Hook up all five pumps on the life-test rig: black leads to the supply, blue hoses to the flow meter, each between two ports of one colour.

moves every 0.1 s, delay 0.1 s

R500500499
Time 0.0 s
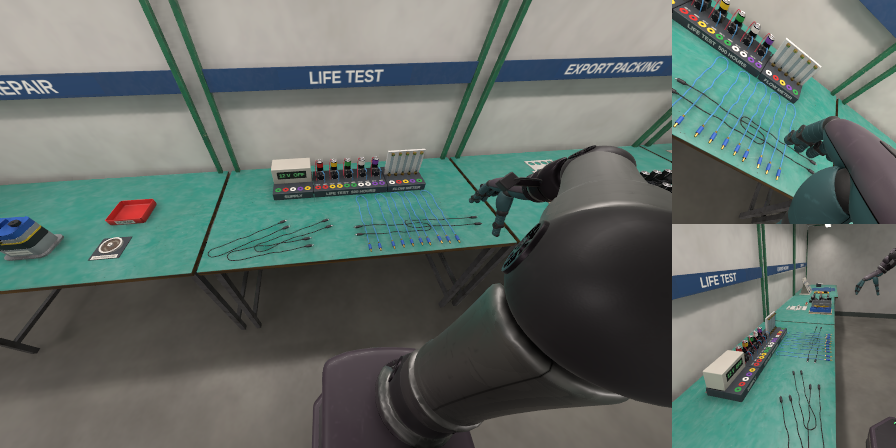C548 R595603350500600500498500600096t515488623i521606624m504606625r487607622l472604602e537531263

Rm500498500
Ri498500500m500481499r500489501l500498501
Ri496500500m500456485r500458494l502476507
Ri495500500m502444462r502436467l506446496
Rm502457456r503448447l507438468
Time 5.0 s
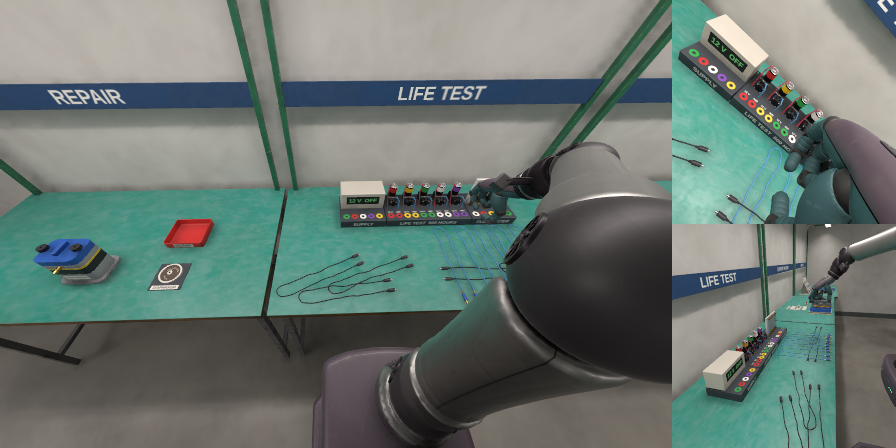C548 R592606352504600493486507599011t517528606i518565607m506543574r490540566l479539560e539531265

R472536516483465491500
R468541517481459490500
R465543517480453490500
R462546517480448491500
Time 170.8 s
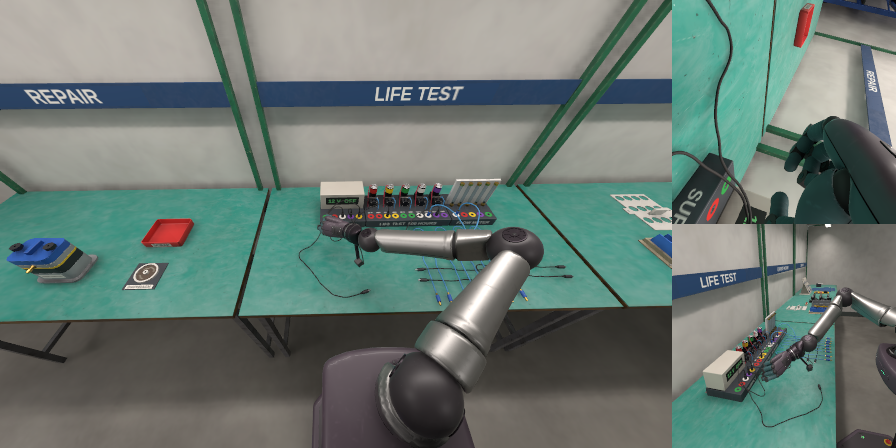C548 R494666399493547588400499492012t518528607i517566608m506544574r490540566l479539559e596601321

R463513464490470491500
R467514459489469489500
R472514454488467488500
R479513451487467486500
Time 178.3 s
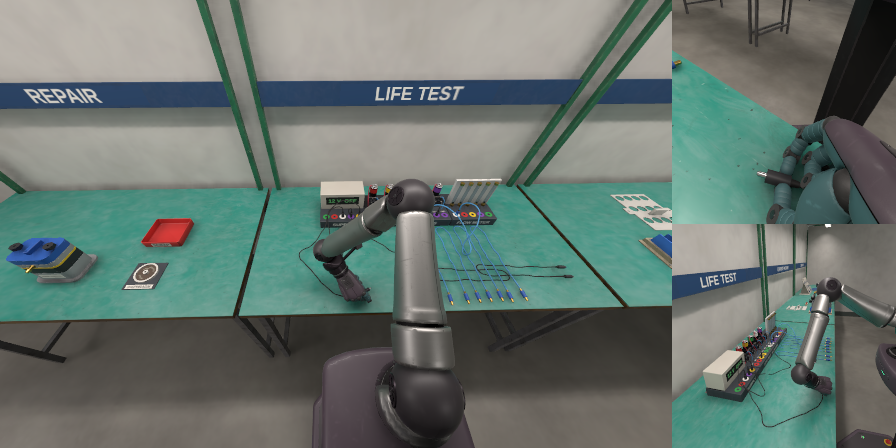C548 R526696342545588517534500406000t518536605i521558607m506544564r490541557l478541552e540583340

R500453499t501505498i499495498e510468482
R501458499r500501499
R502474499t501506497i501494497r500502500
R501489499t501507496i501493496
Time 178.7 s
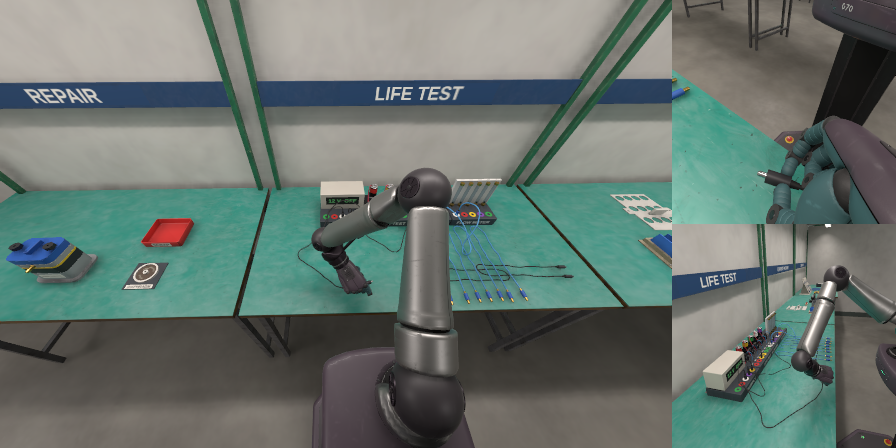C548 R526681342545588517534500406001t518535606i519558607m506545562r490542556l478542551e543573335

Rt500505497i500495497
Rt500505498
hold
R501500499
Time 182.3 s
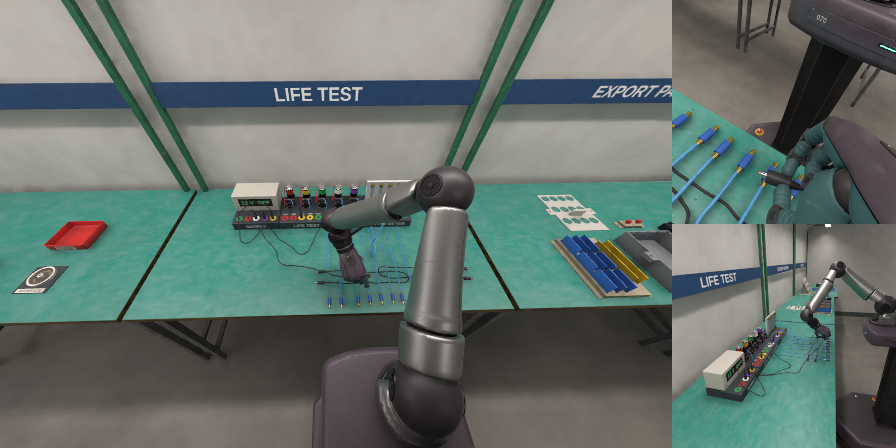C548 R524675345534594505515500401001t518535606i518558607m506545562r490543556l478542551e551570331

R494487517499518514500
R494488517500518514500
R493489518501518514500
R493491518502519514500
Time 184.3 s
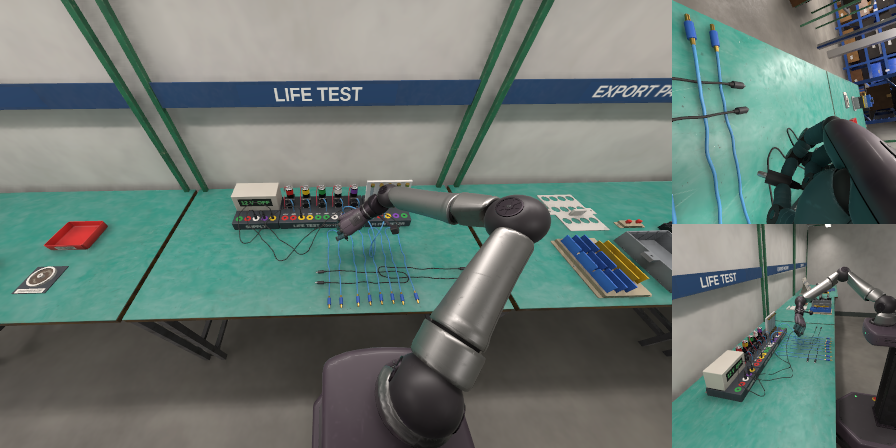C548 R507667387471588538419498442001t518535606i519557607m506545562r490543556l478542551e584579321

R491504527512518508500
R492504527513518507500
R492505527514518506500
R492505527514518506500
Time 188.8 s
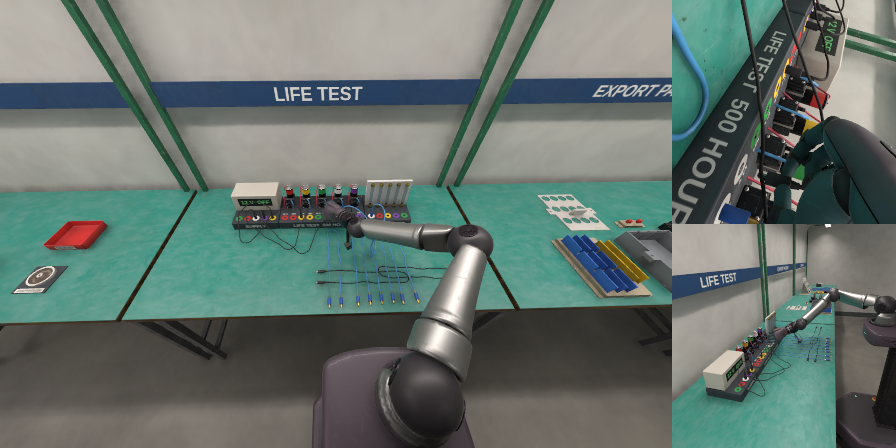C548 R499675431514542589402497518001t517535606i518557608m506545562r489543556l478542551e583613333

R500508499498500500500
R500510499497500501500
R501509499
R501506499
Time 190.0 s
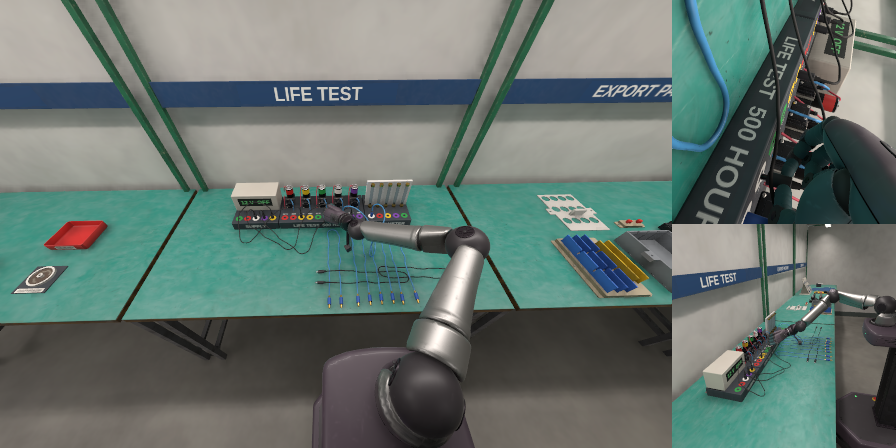C548 R499680431514546588402497518001t517535606i518558608m506545562r489543556l478542551e582615334

R501501499t502510495i502490495
Rt502512494i502489494
R501501499t502513493i502488493
Rt503514492i503487492
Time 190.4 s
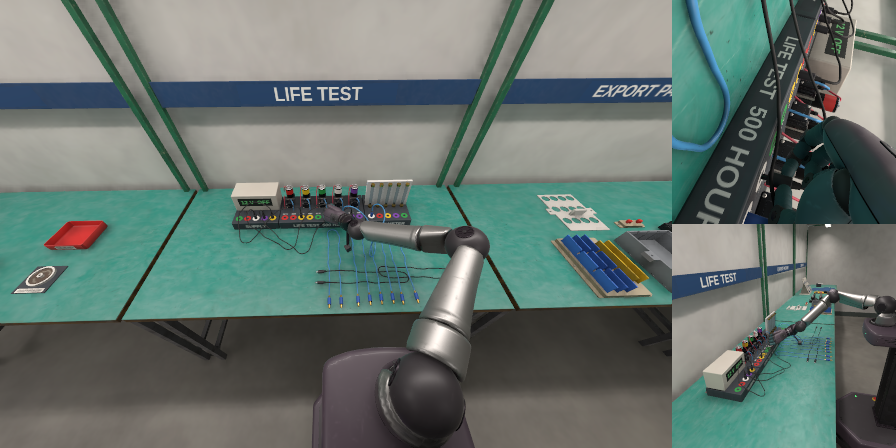C548 R499681431514546588402497518001t517535606i518557608m506545562r489543556l478542551e582615334

hold
hold
R502503499t503521487i504481487m500500501r500500501
R503505498t505526481i506476481e504510498
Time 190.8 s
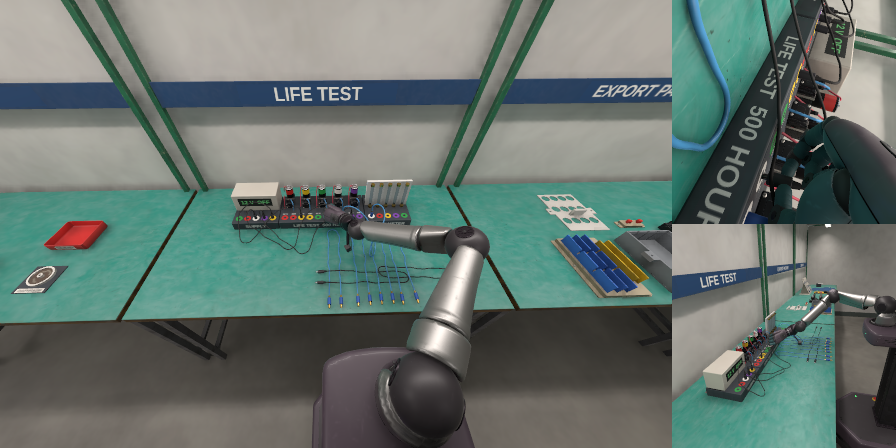C548 R499681431514546588402497518001t517536606i518557608m506545562r489543556l478542551e582616334

R504507498t505527481
R504509498i506475480
R504510500r500500499
R505510501t505526480i506474479m500500499
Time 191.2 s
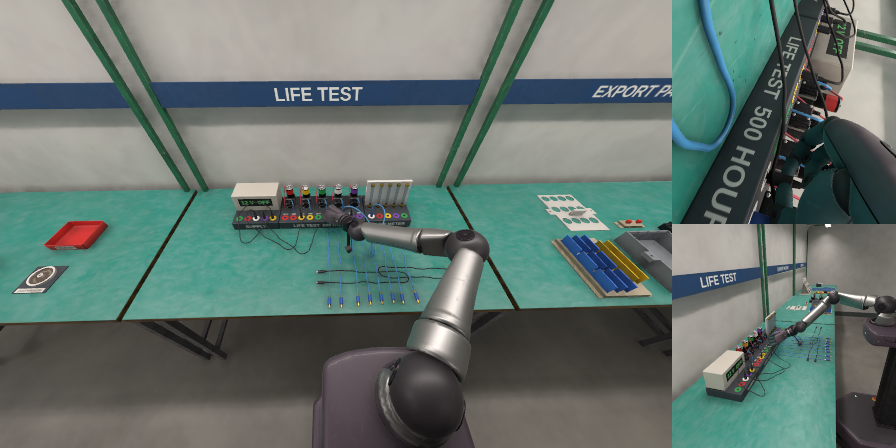C548 R499682431514546588402496518000t517537606i518558608m506545563r490543556l478542551e583618334

R508509499
R510510497
R507511494
R503511492
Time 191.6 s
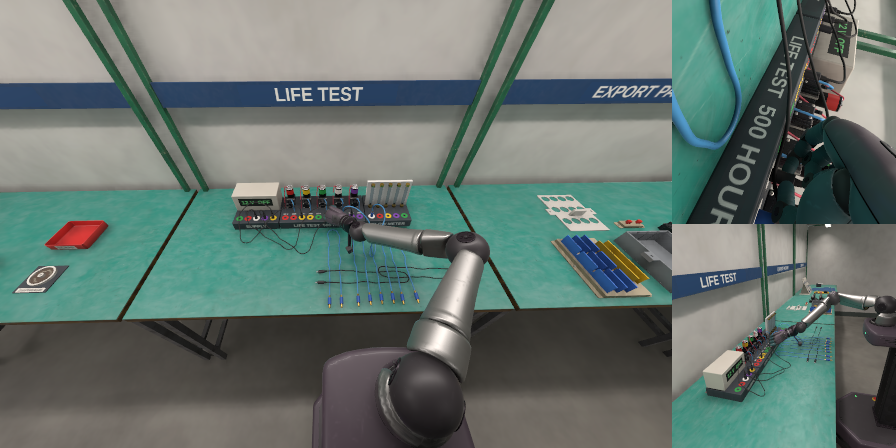C548 R501683431514545588402496518000t515540605i518561609m506545562r490543556l478542551e584620333

R499511494
R497511497t507523482i507470478
R500511501
R504511503
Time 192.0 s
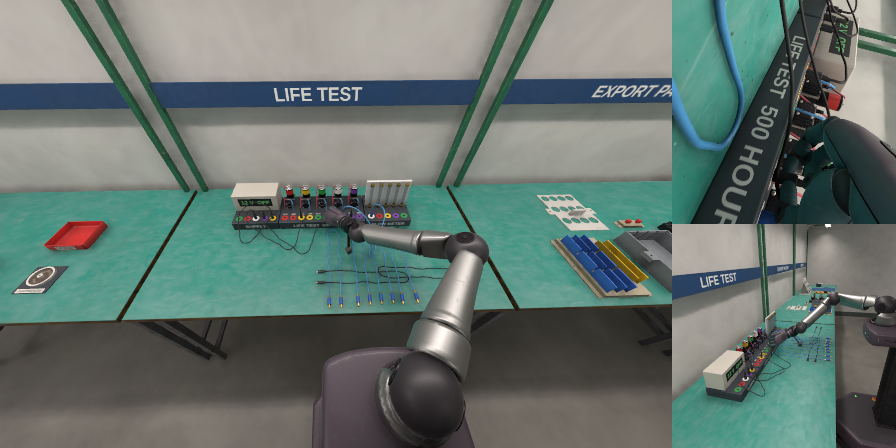C548 R500683431514545588402496518000t513540605i518561609m506545562r490543556l478542551e583620334

R508511501
R509510498
R503505497
R497500496
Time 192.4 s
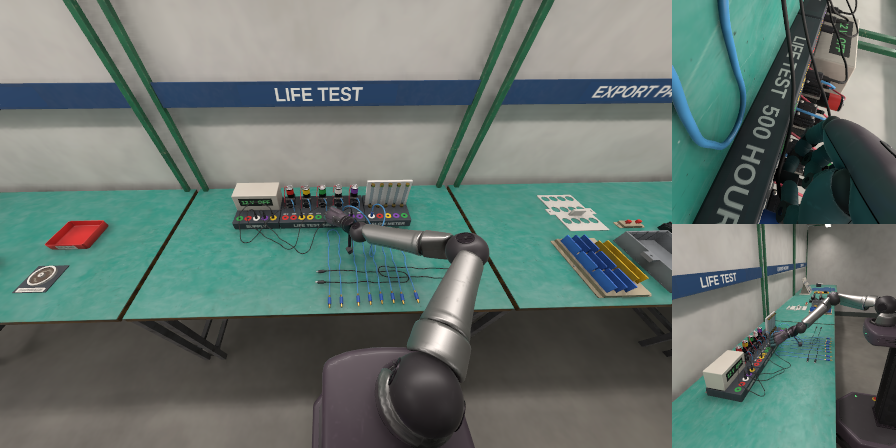C548 R501684431514545588402496518000t513542605i518562609m506545562r490543556l478542551e584621333

R495498496t507515490i505476485m500500503r500499502l500499501
R496498497t505501497i502491494m500498507r500499504l501499503
R497498497t504490501i500503499m500499507r501497507l501498507
R498497498t503488501i499506499m500500506r500498508l501499505
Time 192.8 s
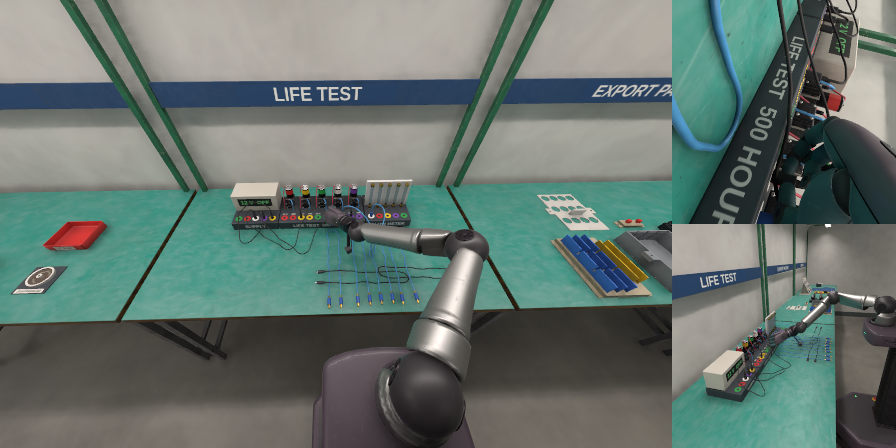C548 R499683430514546588402496518000t515538605i518560608m506544567r490542558l478541553e583618333

R499491499t503488502i499507500m500500506l500499502e501496501
R500486500t501491501i499504500l500500502
R500486500t500498500i500501500
R500489500t499502500i500499500r500500501
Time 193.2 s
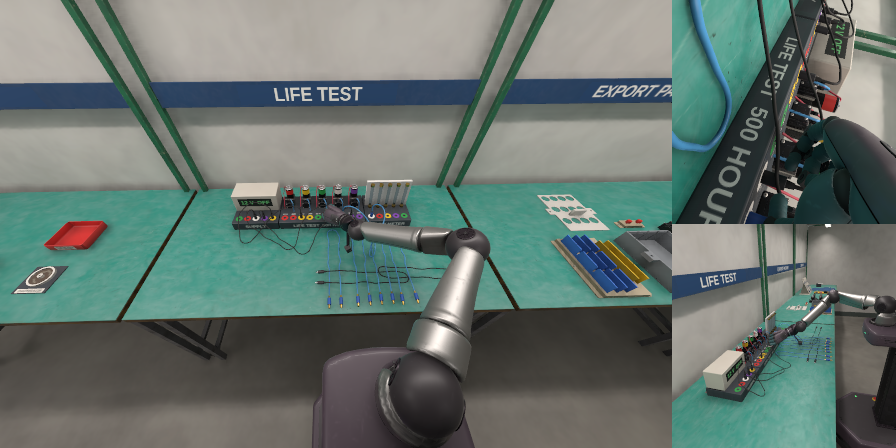C548 R499680430514546588402496518015t518525607i517566608m506543574r490540565l478540557e583617334

Rl500500501
hold
R500499499
Rl501500501
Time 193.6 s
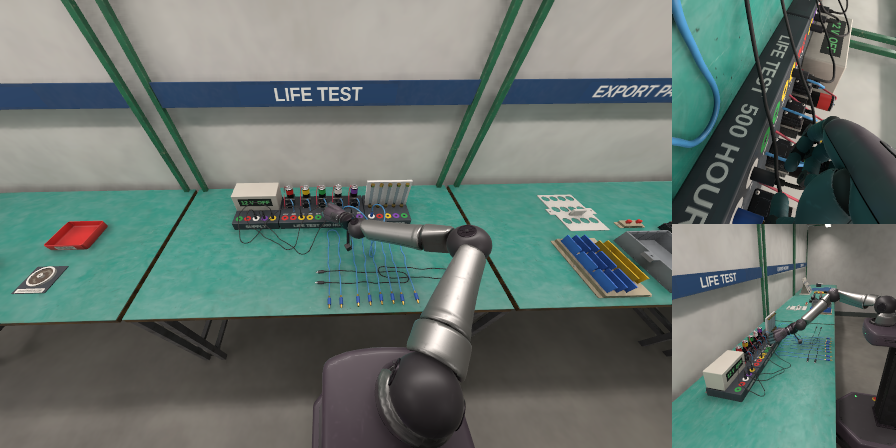C548 R499678430514546588402497518012t517528607i517566608m506543574r490540566l478540559e583614334

hold
R500499497l501499501
R500496490
R501492481
R501486470
R501480462e514479488
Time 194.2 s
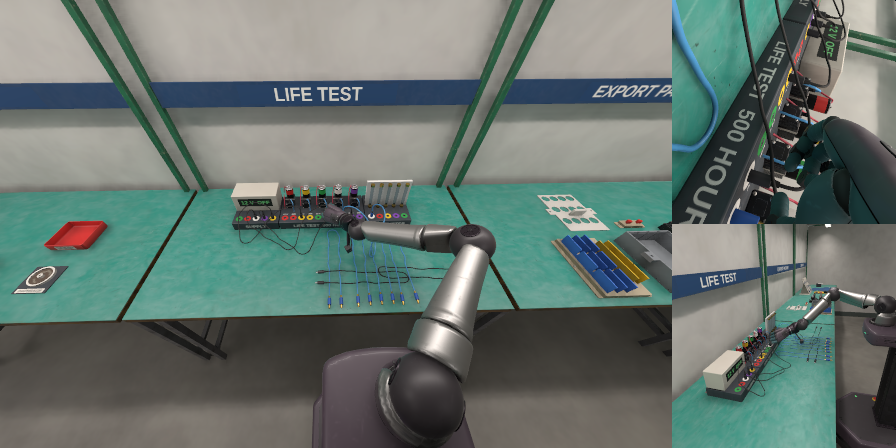C548 R499677426514546588402497518011t517528607i517566608m506543574r490540566l479539560e584613333

R501476457
R502472456
R502470458
R501471463e508469485
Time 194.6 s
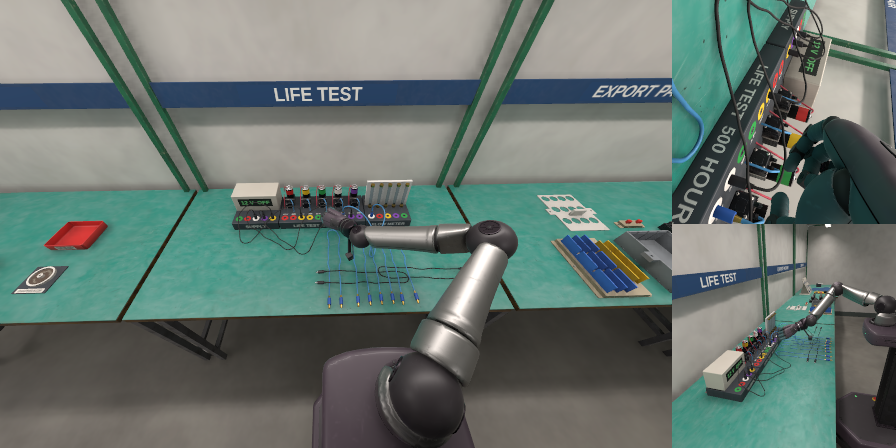C548 R499668412514546588402496518011t517528607i517566608m506543574r490540566l479539560e589604328

R501480475
hold
R500497496
hold
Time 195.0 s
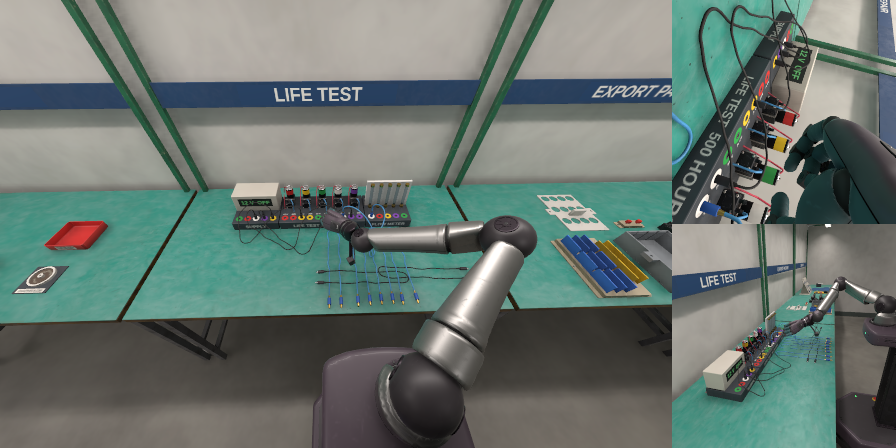C548 R499662404514546588402497518011t517528607i517566608m506543574r490540566l479539560e591596324

hold
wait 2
B500491500
B500475500
B500460500
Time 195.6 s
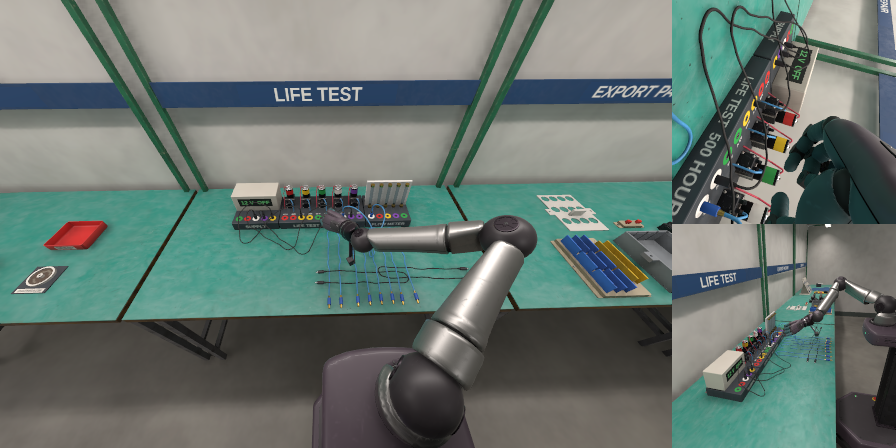C548 R500662404514546588402497518011t517528607i517566608m506543574r490540566l479539560e592595324

B500451500
B500452500
B500460500
B500476500
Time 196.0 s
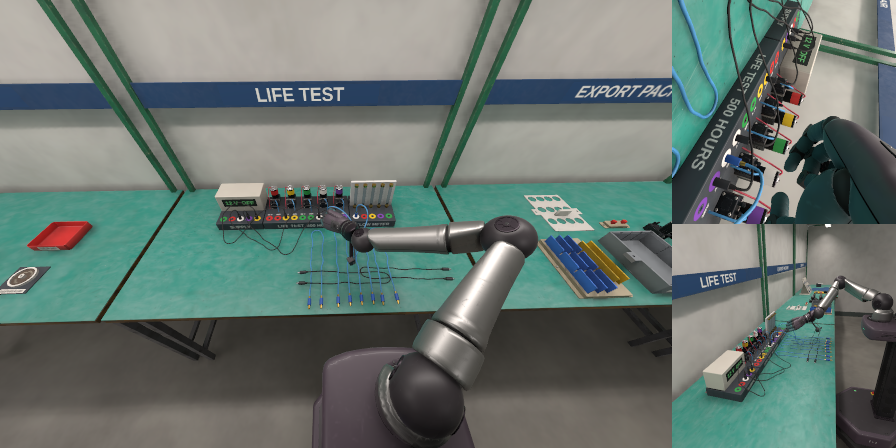C548 R499662404514546588402496518011t517528607i517566608m506543574r490540566l479539560e590595324

hold
hold
hold
hold
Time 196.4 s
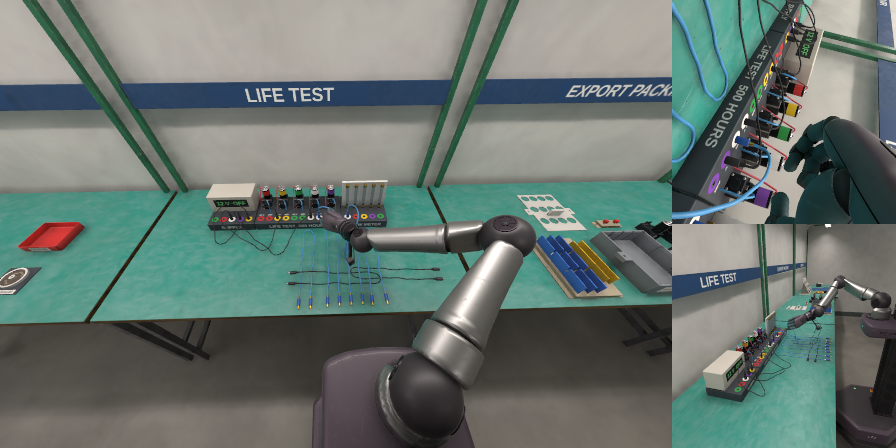C548 R499662404514546588402497518011t517528607i517566608m506543574r490540566l479539560e590595324

hold
hold
hold
hold
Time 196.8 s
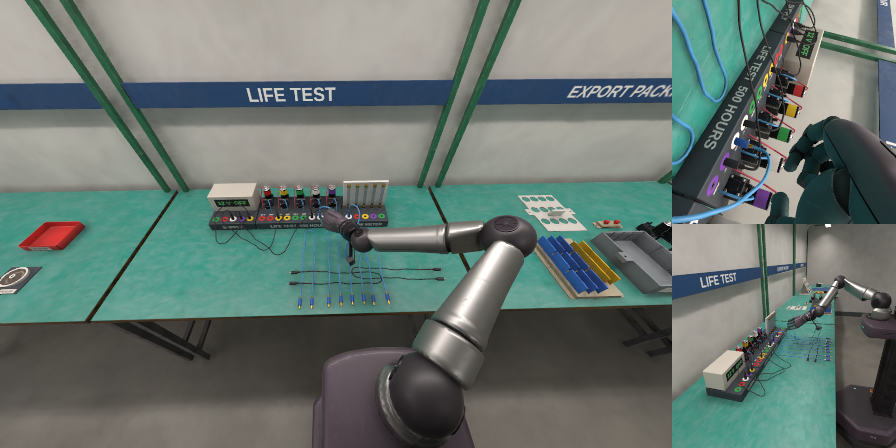C548 R499662404514546588402497518011t517528607i517566608m506543574r490540566l479539560e591595324

hold
R499500499500499501500
R498501498498498502500
R496502497497496504500e503501498
R494503495495494505500
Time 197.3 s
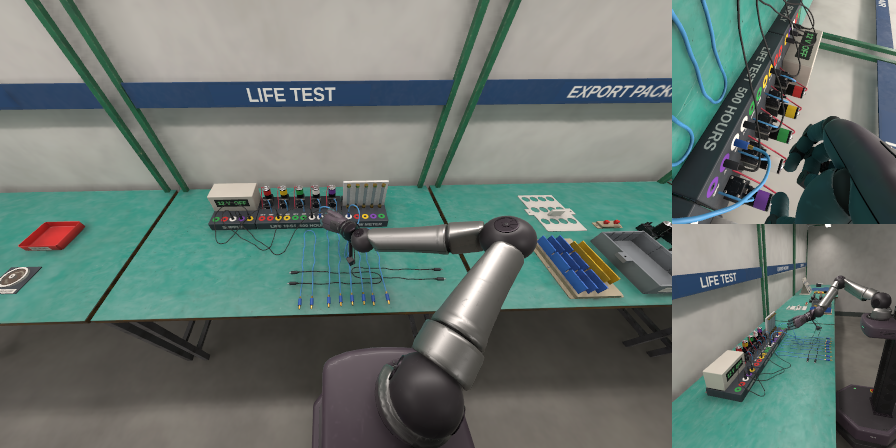C548 R499663404513546588402496517011t517528607i517566608m506543574r490540566l479539560e591596324

R493506494493491506500
R492507491490489507500e507504495
R493509488487488508500e508503494
R494511484485487508500e508504494
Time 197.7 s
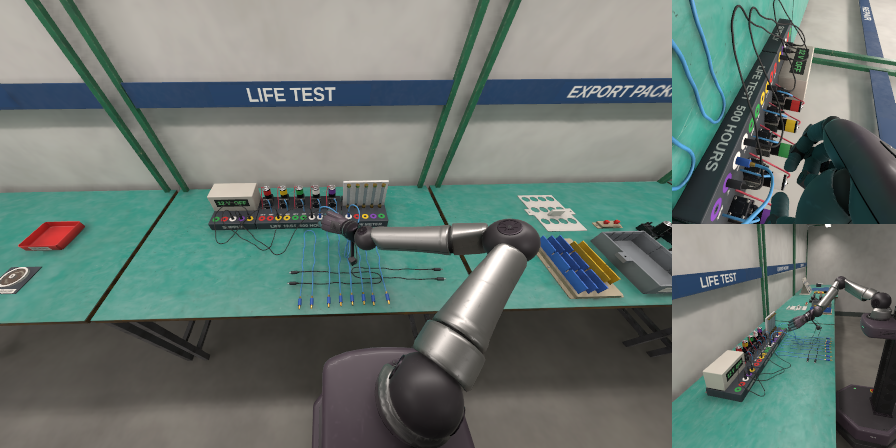C548 R496665402501554584401490508011t517528607i517566608m506543574r490540566l479539560e593597322

R497514480483486508500e510507493
R501516476480485507500
R507518471477484504500
R514519467475485502500e512508490
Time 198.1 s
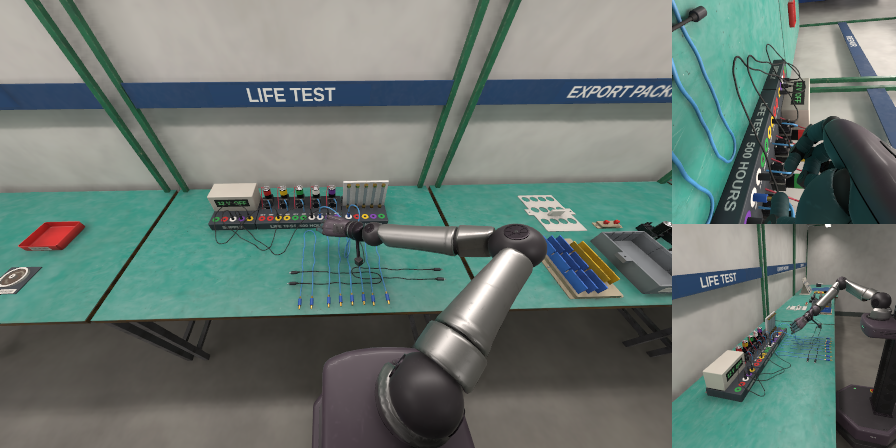C548 R493670395482568571402480495011t517528607i517566608m506543574r490540566l479539560e596599320

R520520463473485500500e511507490
R527522460471486497500e513511489
R535521458470487494500e511509490
R542520457470489491500e511508489
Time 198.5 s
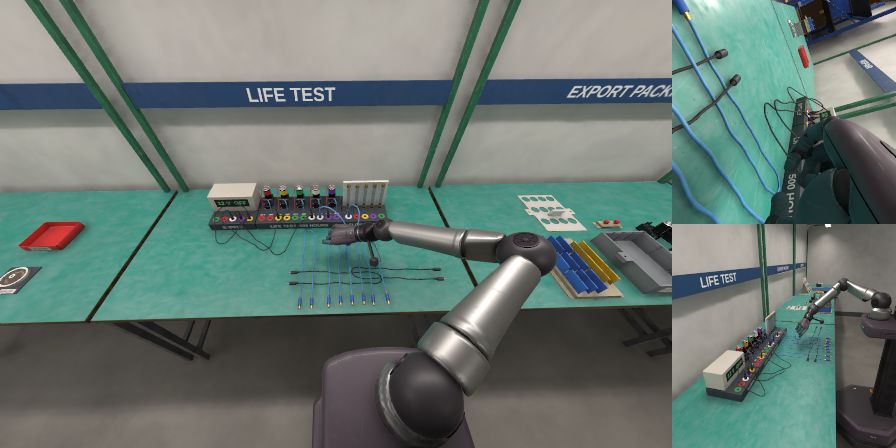C548 R499678382471586542404476484011t517528607i517566608m506543574r490540566l479539560e601602316

R547517457470490489500e510508490
R550515458470492487500e509506490
R552511459471493486500e508506491
R552508462472495485500e507506492
